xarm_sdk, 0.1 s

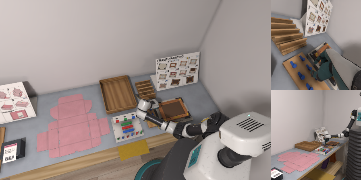R 390 -398 59, -3 -6 -100, -41 -91 7, 13, tips 15 26 124, 15 66 125, 6 44 74, -10 40 66, -21 39 60. Base. Camera 256 311 1292, 22 -53 -82, -89 -46 6
arm.set_servo_cartesian([389.8, -398.3, 59.3, 175.8, 0.2, -24.4])
arm.set_gripper_position(119)
arm.move_thumb(15.0, 26.4, 124.2)
arm.move_index(15.4, 66.1, 125.3)
arm.move_middle(6.4, 43.6, 74.3)
arm.move_ring(-9.7, 40.4, 66.0)
arm.move_little(-21.0, 38.7, 59.6)
base.move(0.0, 0.0, 0.0)

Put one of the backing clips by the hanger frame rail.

arm.set_servo_cartesian([388.3, -398.8, 55.7, 176.0, 0.0, -24.3])
arm.set_gripper_position(95)
arm.move_thumb(15.0, 30.4, 123.2)
arm.move_index(15.4, 61.1, 124.3)
arm.move_middle(6.4, 43.6, 73.3)
arm.move_ring(-9.8, 40.7, 65.3)
arm.move_little(-21.1, 38.9, 59.2)
base.move(-0.1, -0.1, 0.0)
